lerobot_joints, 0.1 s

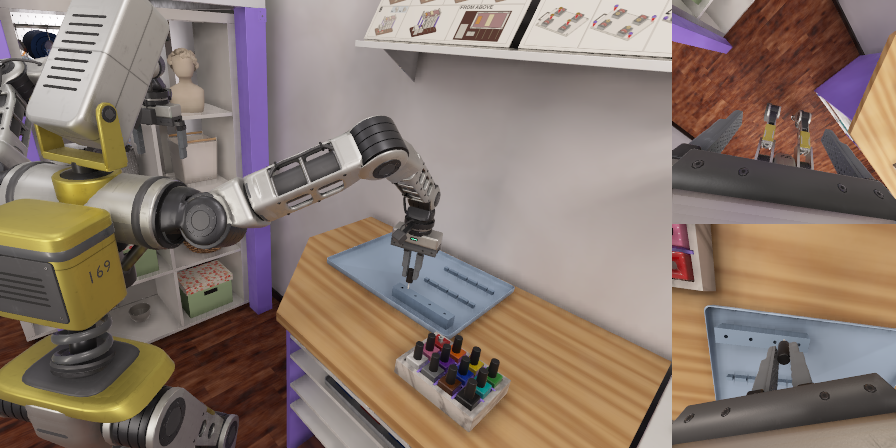R joints -25 122 -19 82 -46 55 -4, 357 -574 103, 0 1 -100, 29 96 1, 16. L joints 128 30 -98 97 -56 97 -113, 391 101 334, 0 0 -100, 0 -100 0, 110. Torso joints 382. Base. Camera -501 -530 628, 89 16 -43, 20 -98 5
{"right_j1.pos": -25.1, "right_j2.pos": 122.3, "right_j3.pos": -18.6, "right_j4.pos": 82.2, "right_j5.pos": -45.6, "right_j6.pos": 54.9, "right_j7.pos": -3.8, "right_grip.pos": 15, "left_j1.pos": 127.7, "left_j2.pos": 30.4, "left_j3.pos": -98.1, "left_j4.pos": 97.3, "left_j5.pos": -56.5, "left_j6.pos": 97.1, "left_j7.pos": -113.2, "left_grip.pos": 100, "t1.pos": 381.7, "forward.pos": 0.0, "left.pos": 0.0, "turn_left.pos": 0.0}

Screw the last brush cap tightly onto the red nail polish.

{"right_j1.pos": -13.4, "right_j2.pos": 118.2, "right_j3.pos": -25.6, "right_j4.pos": 84.6, "right_j5.pos": -52.5, "right_j6.pos": 57.8, "right_j7.pos": -28.1, "right_grip.pos": 9, "left_j1.pos": 127.6, "left_j2.pos": 30.4, "left_j3.pos": -98.2, "left_j4.pos": 97.5, "left_j5.pos": -56.6, "left_j6.pos": 97.0, "left_j7.pos": -113.2, "left_grip.pos": 100, "t1.pos": 382.6, "forward.pos": 0.0, "left.pos": 0.1, "turn_left.pos": 0.0}
